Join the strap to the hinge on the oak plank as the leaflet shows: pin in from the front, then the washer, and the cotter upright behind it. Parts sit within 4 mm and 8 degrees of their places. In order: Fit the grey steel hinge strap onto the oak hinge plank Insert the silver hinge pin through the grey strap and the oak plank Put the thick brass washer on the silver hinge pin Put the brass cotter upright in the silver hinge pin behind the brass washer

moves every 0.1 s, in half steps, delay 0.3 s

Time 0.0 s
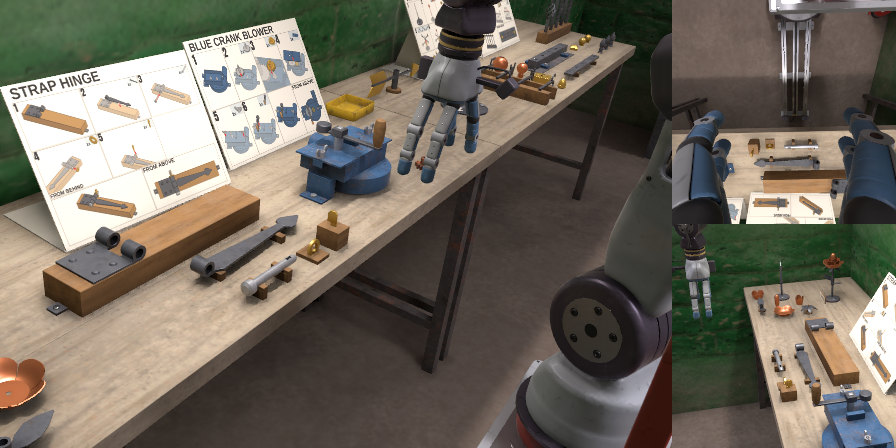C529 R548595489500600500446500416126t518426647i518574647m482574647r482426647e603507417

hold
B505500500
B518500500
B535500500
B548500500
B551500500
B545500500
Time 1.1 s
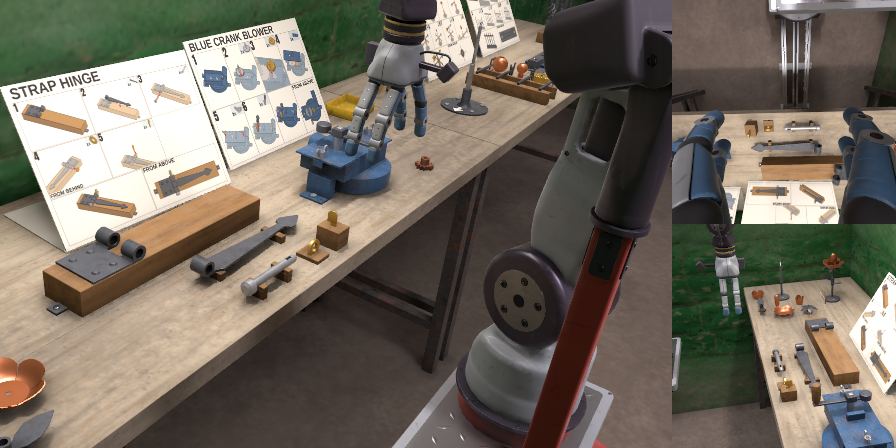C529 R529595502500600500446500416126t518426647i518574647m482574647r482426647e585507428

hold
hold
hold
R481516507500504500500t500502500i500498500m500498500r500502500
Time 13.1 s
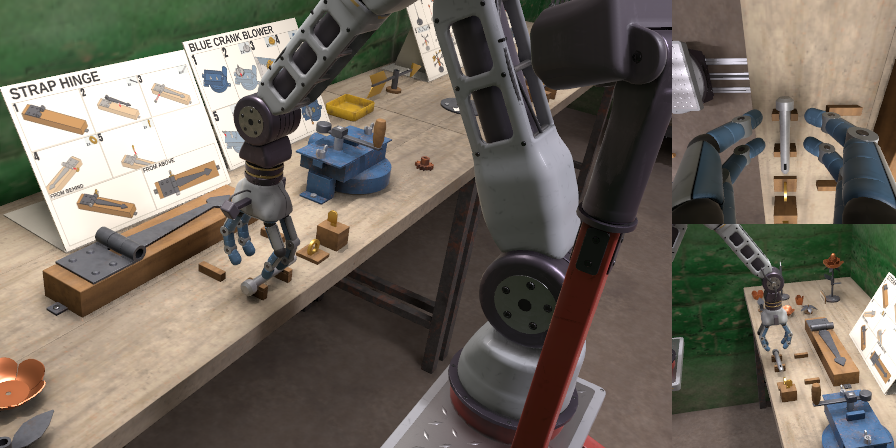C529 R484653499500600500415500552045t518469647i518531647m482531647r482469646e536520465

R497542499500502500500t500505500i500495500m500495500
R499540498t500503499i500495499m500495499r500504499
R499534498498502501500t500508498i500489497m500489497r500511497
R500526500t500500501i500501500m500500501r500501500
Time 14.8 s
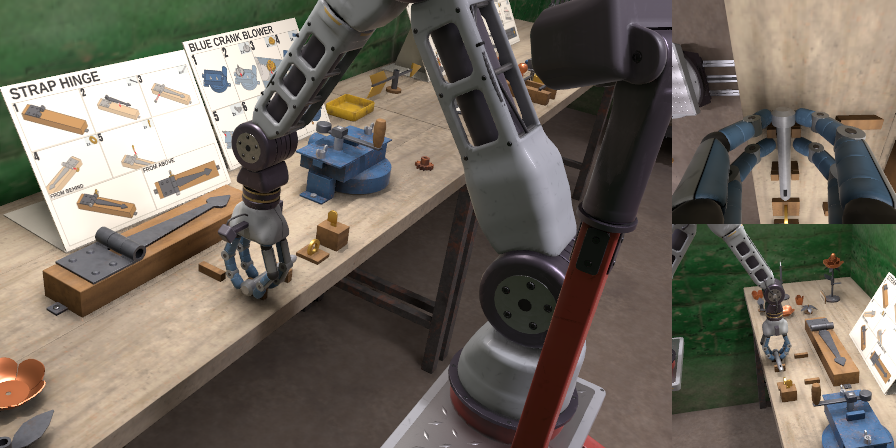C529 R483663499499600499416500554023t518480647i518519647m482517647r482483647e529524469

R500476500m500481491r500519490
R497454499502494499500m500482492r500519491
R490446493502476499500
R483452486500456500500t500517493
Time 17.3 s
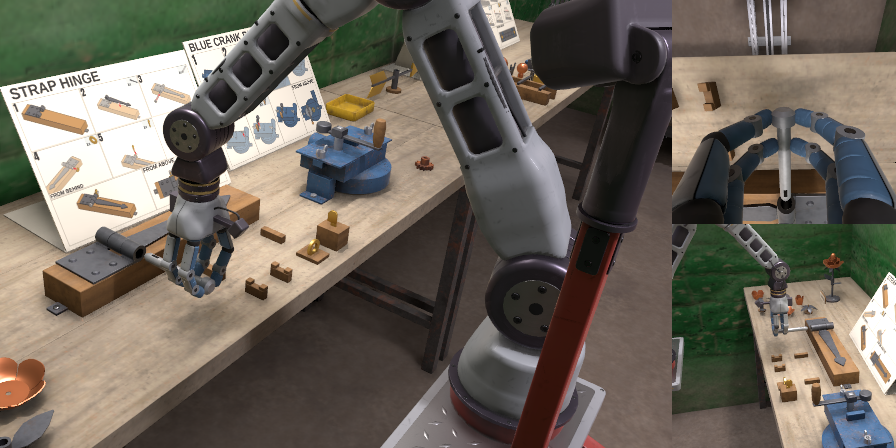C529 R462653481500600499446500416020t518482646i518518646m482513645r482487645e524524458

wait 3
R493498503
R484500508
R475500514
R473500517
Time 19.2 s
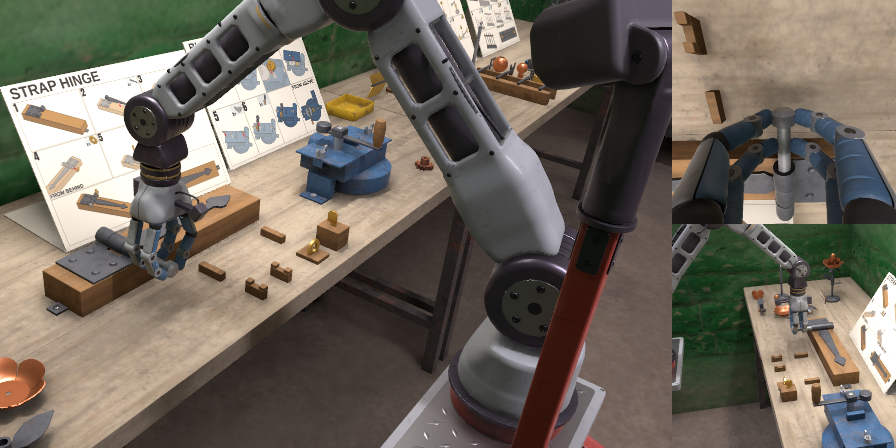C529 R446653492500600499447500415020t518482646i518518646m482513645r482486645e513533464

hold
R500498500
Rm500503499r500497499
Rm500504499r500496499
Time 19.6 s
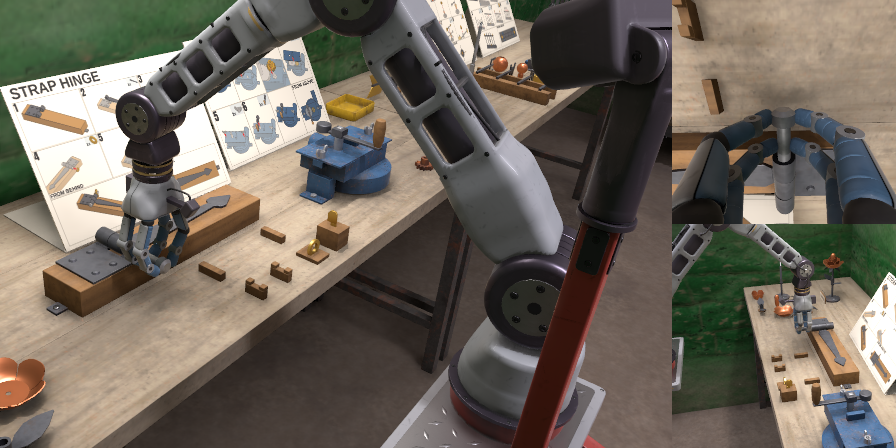C529 R443653494500600500447500415020t518482646i518518646m482513645r482486645e512535465

Rm500504499r500496499
Rm500504499r500496499
Rm500506500r500494500
Rm500507501r500493501
Rm500508501r500492501
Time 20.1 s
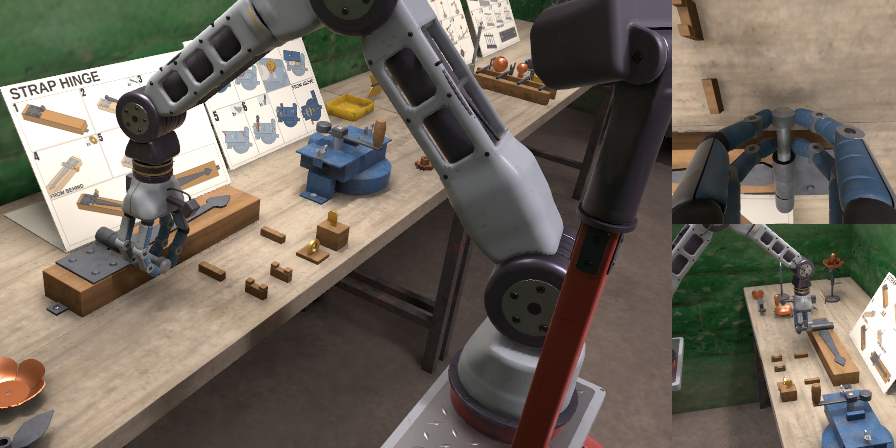C529 R443653494500600500447500415020t518482646i518518646m482517644r482483644e512535465

hold
hold
hold
R494498505505500506500
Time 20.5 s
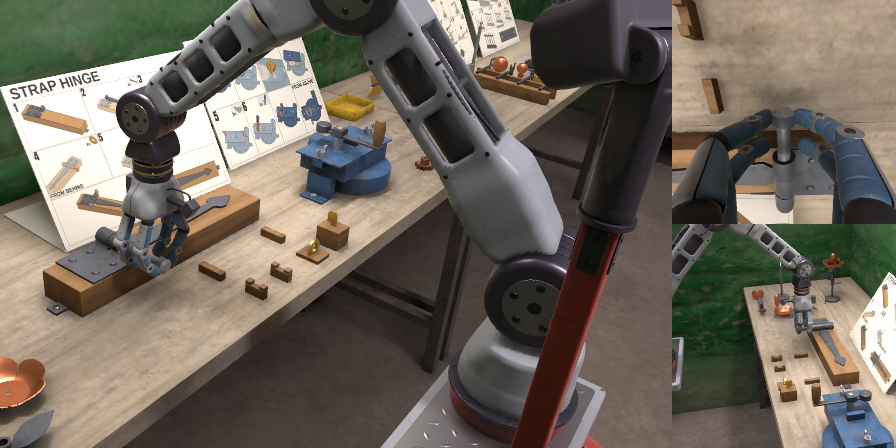C529 R443653494500600500447500415020t518482646i518518646m482524644r482475645e512534465

R486496509509500514500
R483496510509500515500
R480496514508500512500
R478498515
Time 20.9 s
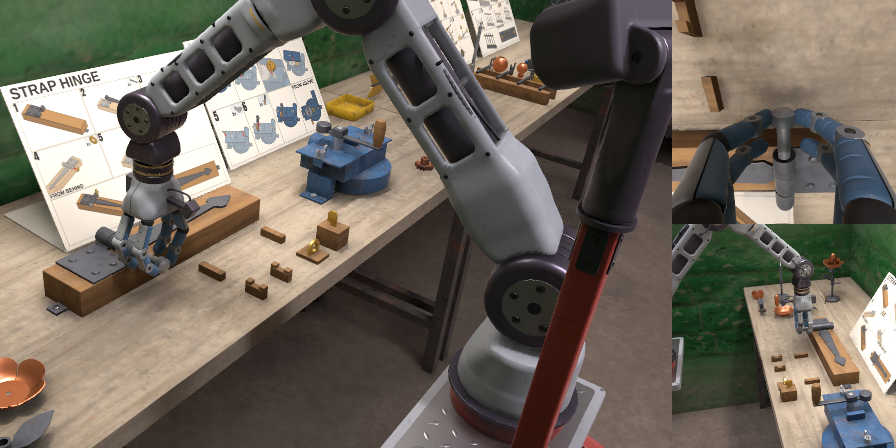C529 R442653494497600502447500415020t519482646i518518646m482526644r482473645e512534464

R478500515502500504500
R480500514
R484500512
R485500509
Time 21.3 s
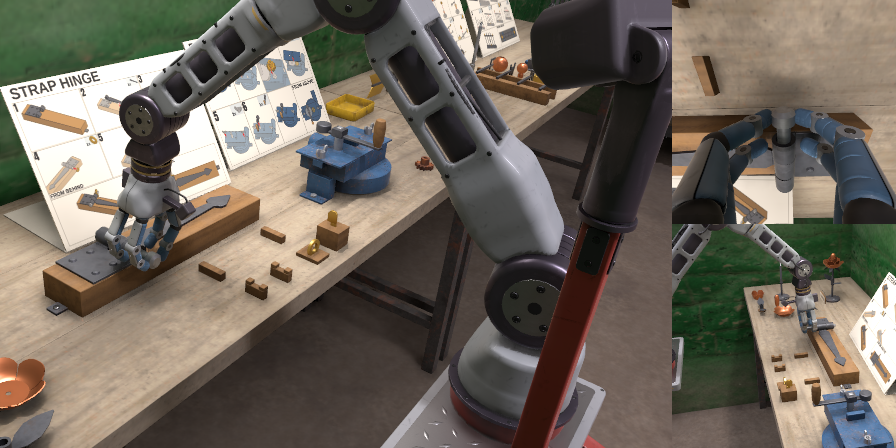C529 R438653497490599506447500415020t519482646i518518646m482527644r482473645e513534464

R490500507
hold
R498498501
hold
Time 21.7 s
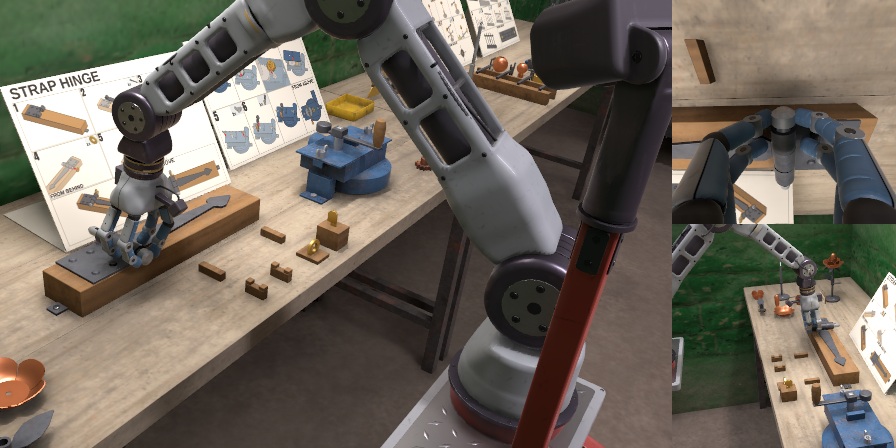C529 R434653499489599506447500415020t519482646i518518646m482527644r482473645e511536465

hold
R498500501
hold
hold
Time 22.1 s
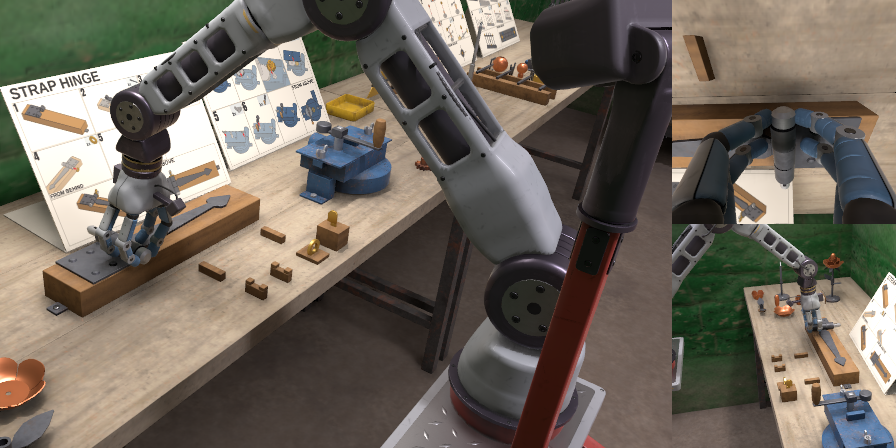C529 R434653500489599506447500415020t519482646i518518646m482527644r482473645e510536466

hold
R500500500t500509497i500487495m500501500r500499500
Rt500501500i500499500m500499500r500499500
Rt500499500i500501500m500501500
Rr500499500
Rt500500499i500500499m500502500r500499500
Rt500499500i500501500m500502500r500498500
Rt500498500i500502500m500502500r500498500
Rt500498500m500501500r500499500
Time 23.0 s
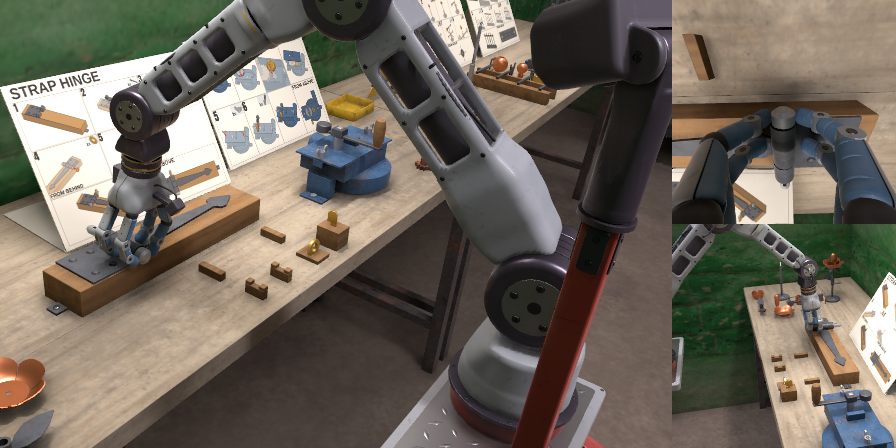C529 R433653500489599506447500415024t519480647i518520646m482528644r482472645e510536466

R500486500t500498500i500502500
R500464500t500496500i500505500m500500501r500500501
R515446508t500496500r500501501
R542446520501500497500m500499501r500501501
R572460533500500496500m500498501r500502501
R588480538501500493500r500502501
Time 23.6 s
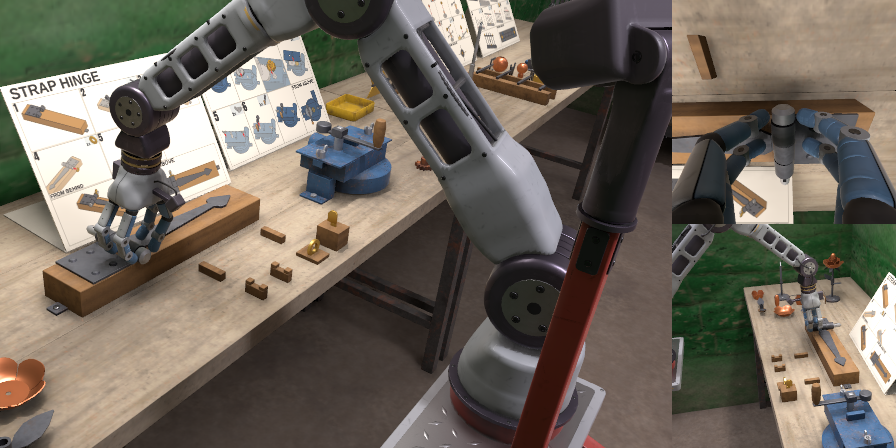C529 R434650500489599506447500415031t519476647i518523646m482529645r482470645e511535465

R597494543502500490500m500498501r500503501
R597498543502500486500r500502500
R598498545503500483500
R600500544503500483500
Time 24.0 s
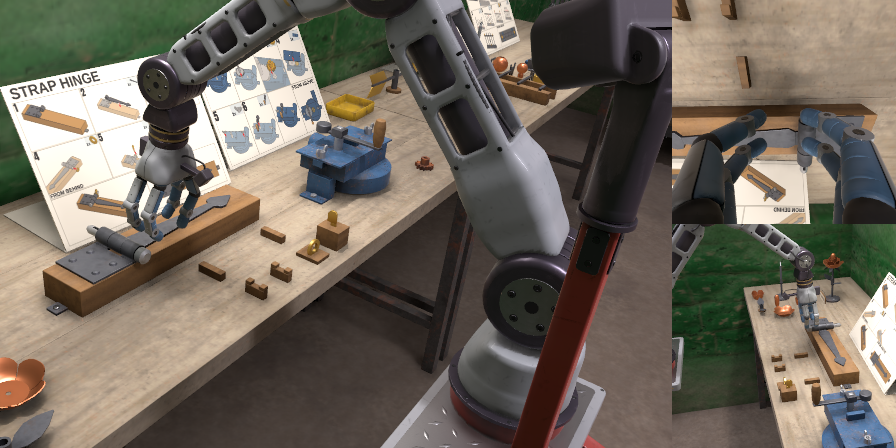C529 R446642505492599507447501415037t519474647i518526646m482528646r482471646e521528466

R600500544505498482500
R600500544504498480500
R597500543504500480500
R597500543503500483500
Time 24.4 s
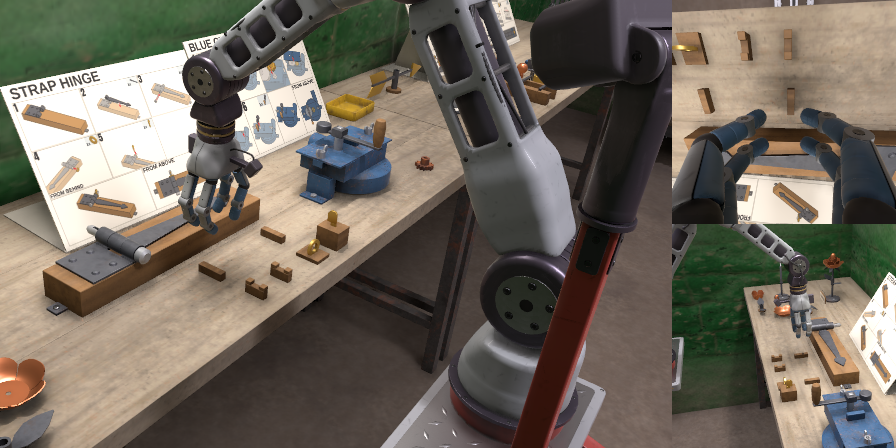C529 R467641514501600509447508416037t519474647i518526646m482527647r482474647e529524468

R597502543502500486500
R600502544503500488500
R592514541
R580532534502500495500
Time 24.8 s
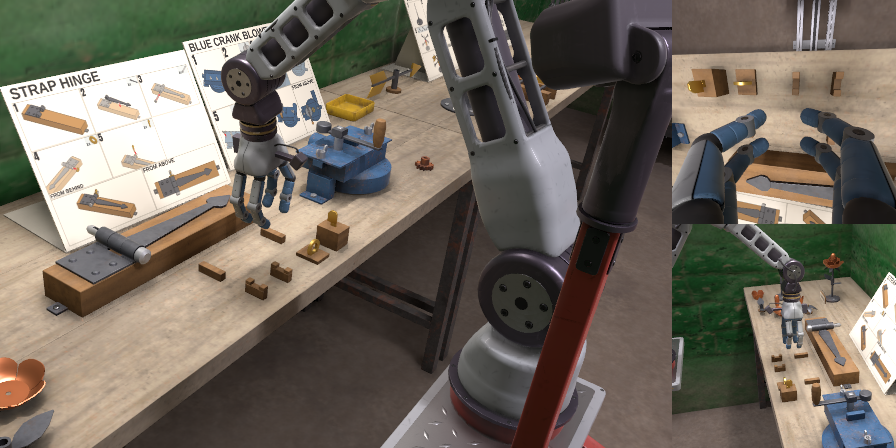C529 R487642523513598511449517415037t519474647i518526646m482527647r482474647e536522470

R557546524
R532552512
R513542505
R503522501
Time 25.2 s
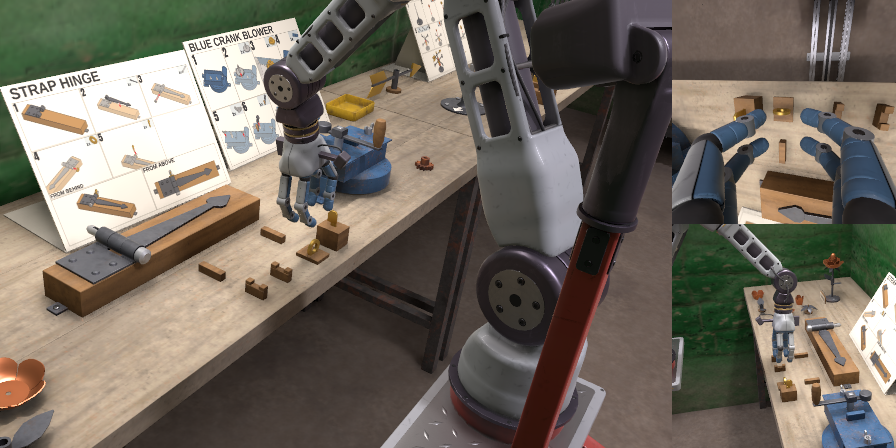C529 R506645532519597512450520416037t519474647i518526646m482527647r482474647e542520474

hold
hold
R500516500
R502534499
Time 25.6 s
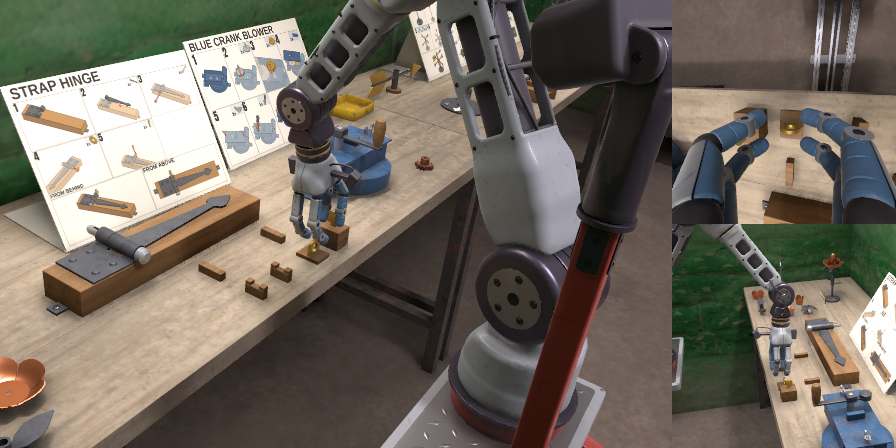C529 R510653533520597513450521416037t519474647i518526646m482527647r482474647e540523478

R504546498500502500500
R503542497
R499534498
R500524500
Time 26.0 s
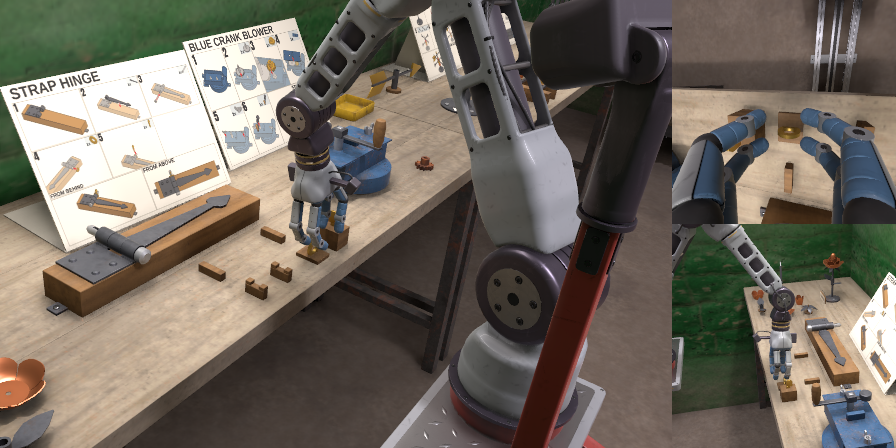C529 R511657533520597513450521416037t519474647i518526646m482527647r482474647e539524480

R500514500
hold
R500500500498500501500
R500500500
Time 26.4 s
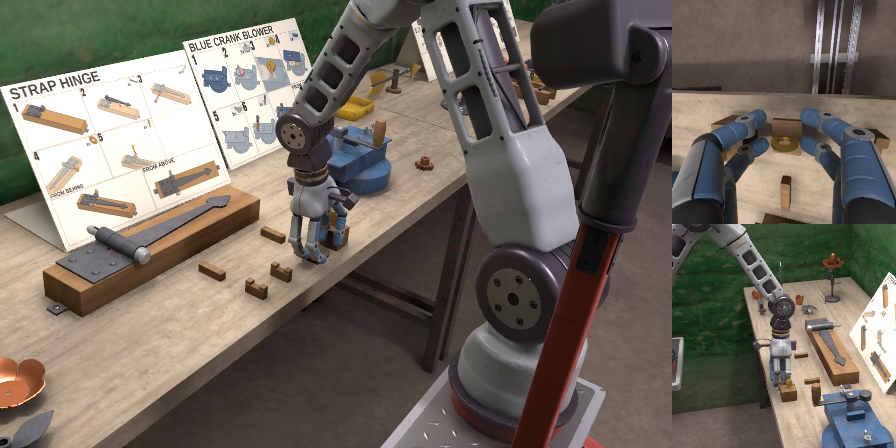C529 R511664533520597513450521416037t519474647i518526646m482527647r482474647e536527483

hold
Rt500497500i500503500m500494500r500506500
hold
Ri500503500m500494500r500506500
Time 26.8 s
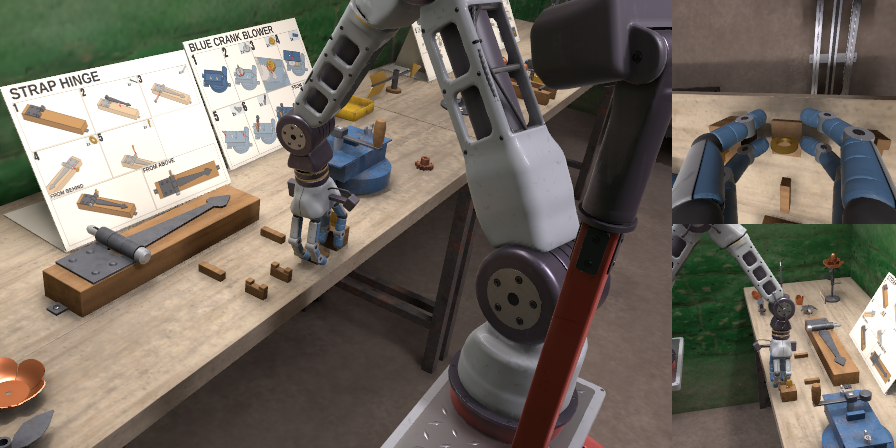C529 R511664533520597512449520416037t519474647i518526646m482527647r482474647e536528484

Rm500494500r500506500
Rm500493499r500507499
Rm500491498r500508499
Rm500490497r500509497
Rr500510497
hold
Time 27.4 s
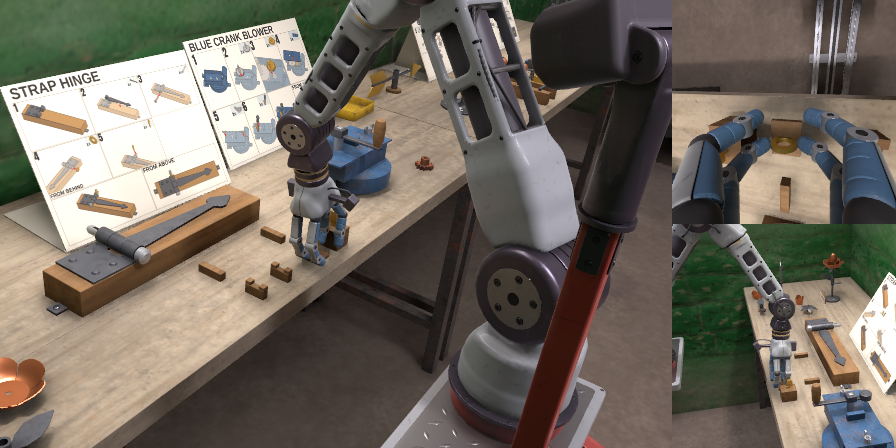C529 R511664533520597512449520416043t519471647i518530647m482522648r482477647e536528484

hold
R500492500
R500480500
R500460500
R498442501
R491424500
R477414498
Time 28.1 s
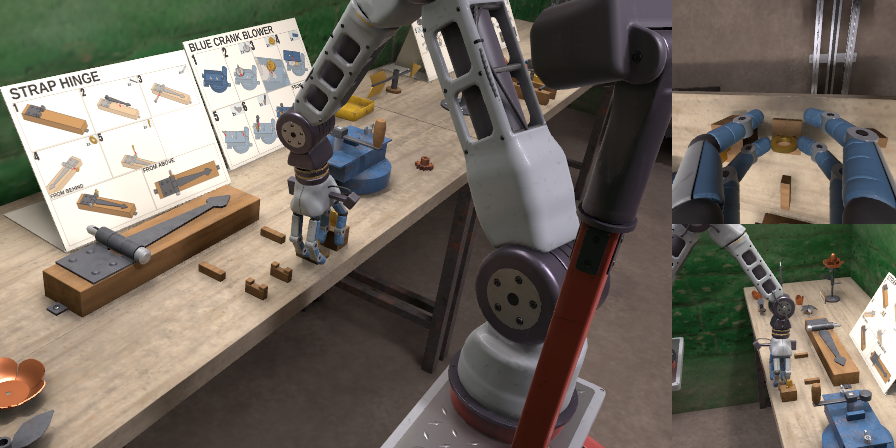C529 R511662533520597512449520416043t519471647i518530647m482522648r482477647e536527483

R447428491498500501500
R418450485496500502500
R399478483493500503500
R394492481491500504500
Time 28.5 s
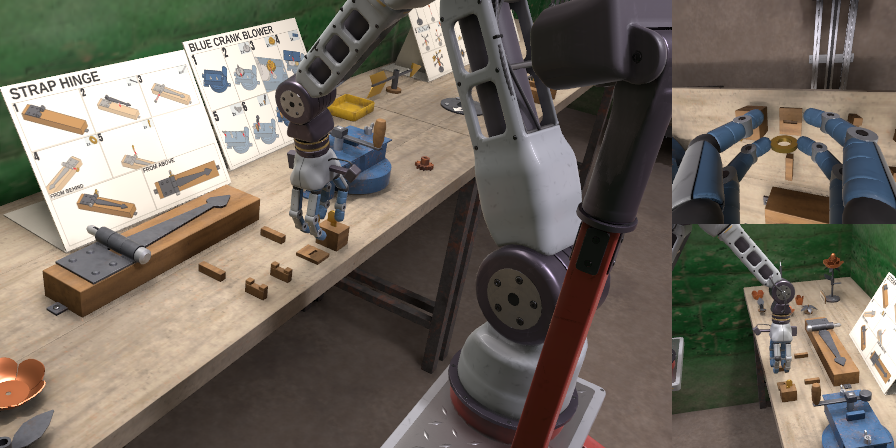C529 R509648533519597512449520416043t519471647i518530647m482522648r482477647e542521476

R392502482490500507500
R391500480490500507500
R392502482489500510500
R392502482487500510500
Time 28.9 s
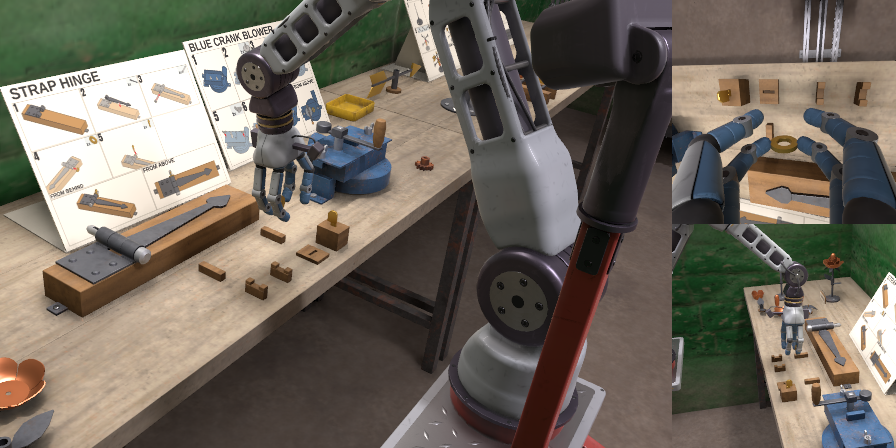C529 R490641529518598508449516415043t519471647i518530647m482522648r482477647e535524474

R392502482487500510500
R392502482486500509500
R392502482488500508500
R392502482491500509500
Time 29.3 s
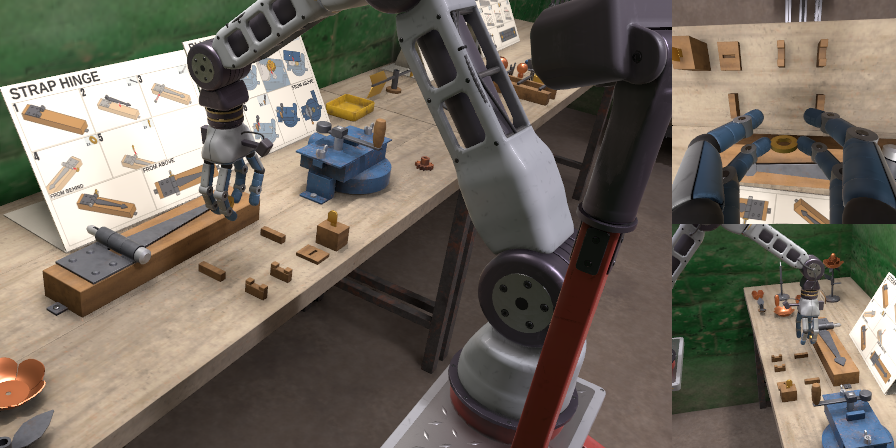C529 R468641525512599500449506414043t519471647i518530647m482522648r482477647e524531477

R391502480491500509500
R391502480492500506500
R392502482494500505500
R394502481
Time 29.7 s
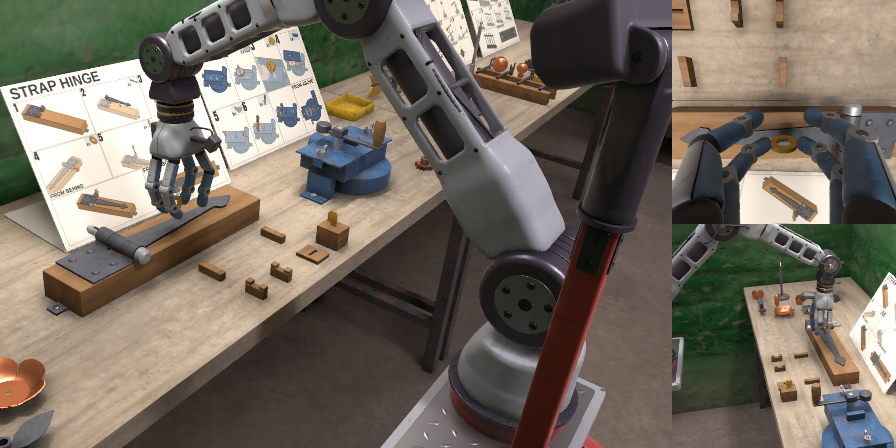C529 R446641521507599492449497414043t519471647i518530647m482522648r482477647e513541479

R406510482
R419520482
R447536490
R471548496
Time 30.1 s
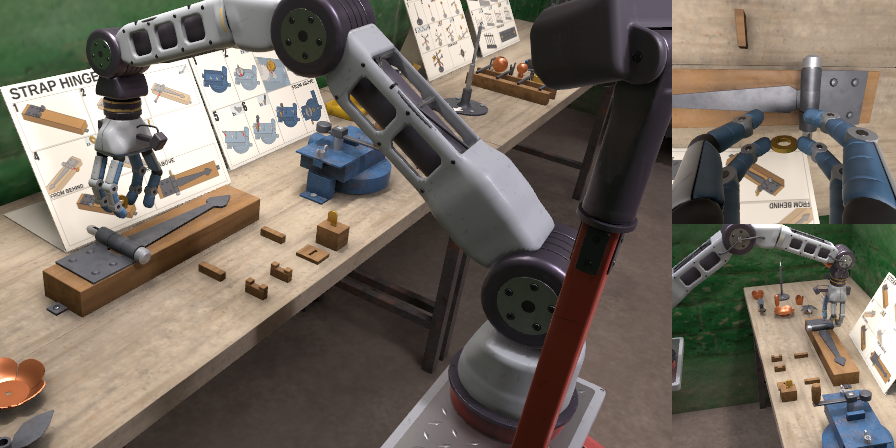C529 R424641517504599488449491414043t519471647i518530647m482522648r482477647e500555480

R489546501
R496536500
R500520500
hold
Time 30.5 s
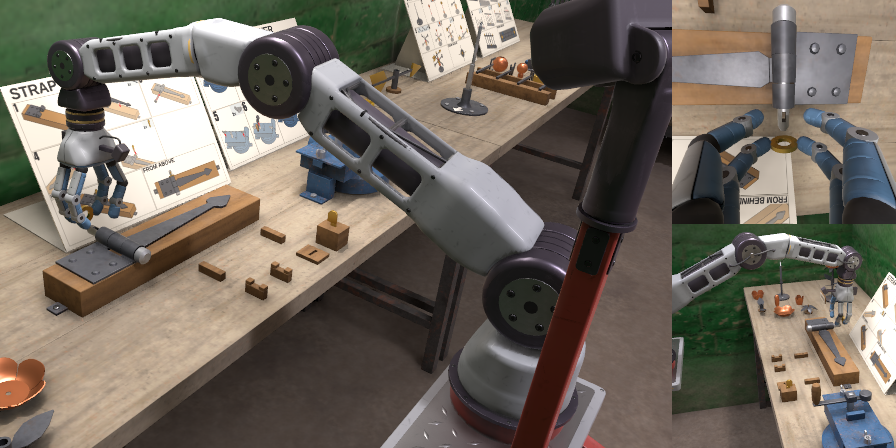C529 R412648514504599488449491414043t519471647i518530647m482522648r482477647e492569480

hold
hold
R507498497
R515496493
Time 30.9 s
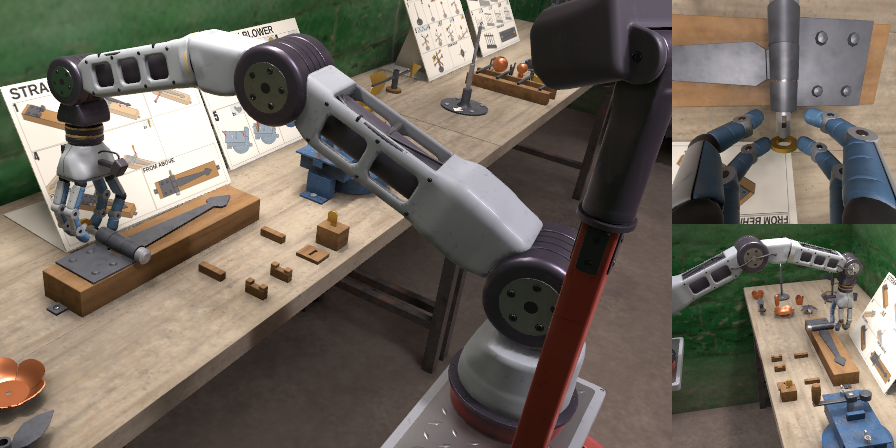C529 R411653514503599488449491414043t519471647i518530647m482522648r482477647e491571481

R519494489
R520498486
R522498485499500498500
R524500485
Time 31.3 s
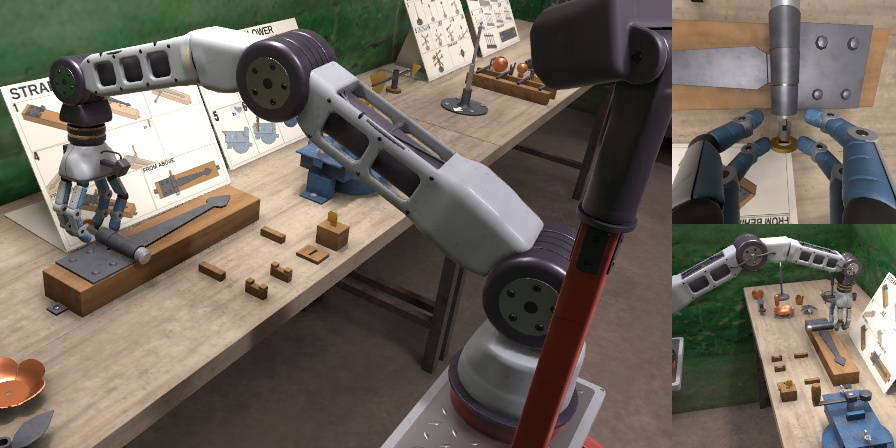C529 R412652514503599488449491414043t519471647i518530647m482522648r482477647e492568480

R523500487
R519500489
R514500491
R510500493
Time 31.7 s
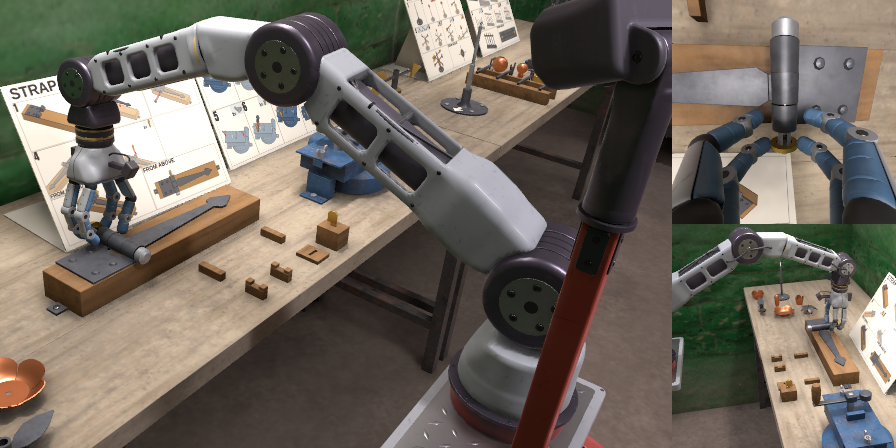C529 R417652511504599487449491415043t519471647i518530647m482522647r482477647e494562479

R505498497
R502500499
hold
hold
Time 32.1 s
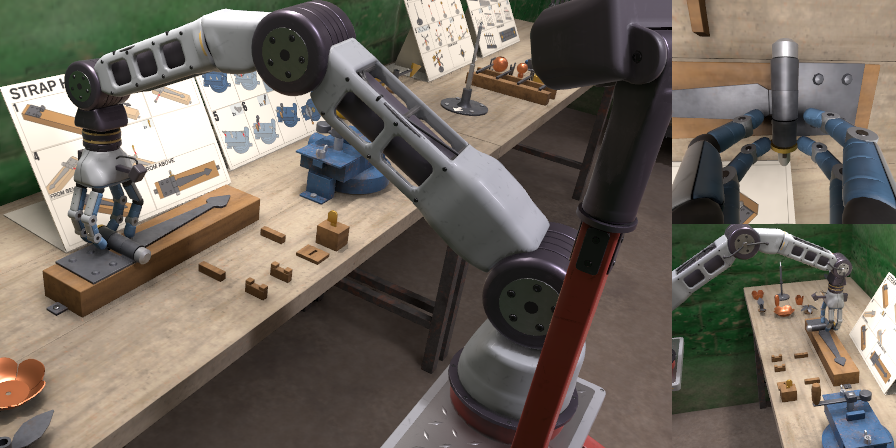C529 R420652509504599487449491415043t519471647i518530647m482522647r482477647e496558478

hold
Rm500498499r500503499
Rm500499500r500501500
Rm500499500r500499500
Rt500499500i500501500m500500499
Rt500498500i500502500m500501500
Rt500498500m500501500r500499500
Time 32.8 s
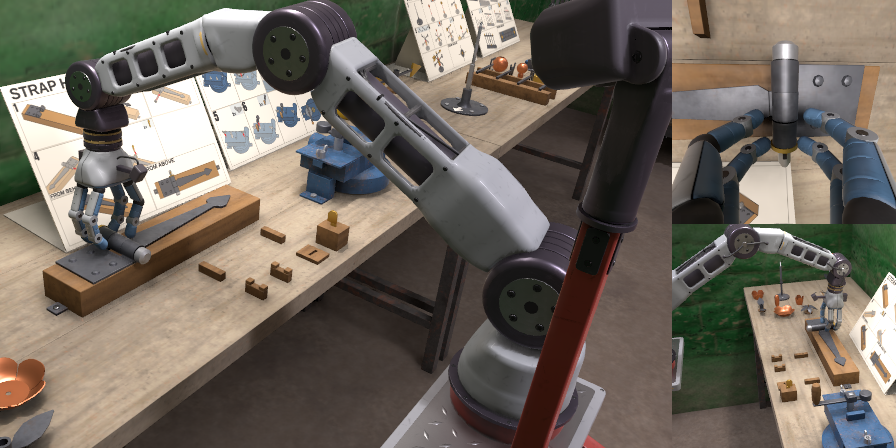C529 R420652509504599487449491415043t519471647i518530647m482523648r482476648e496558477

R500496500t500499500m500501500
R502474499t500501500i500499500
R505450502t500502500
R533442513i500498500m500503499r500497499
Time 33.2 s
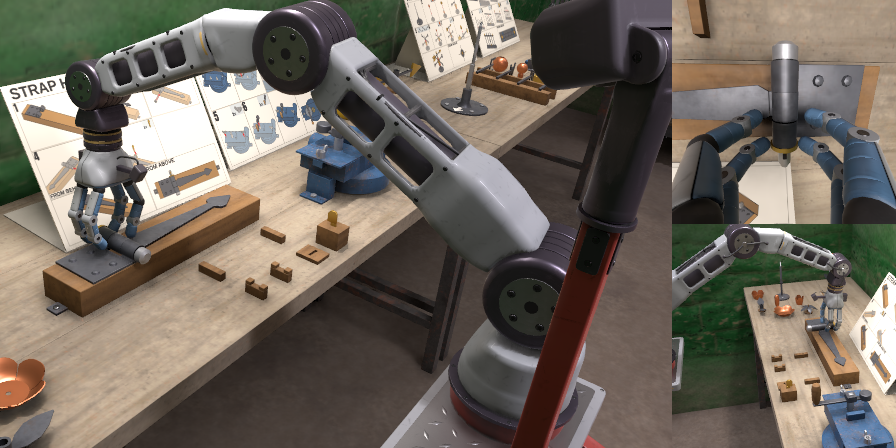C529 R420652509504599487449491415046t519469647i518531647m482524648r482475648e496558477

R565452527m500505499r500496499
R592470537
R603488541m500502500
R608498543502502499500
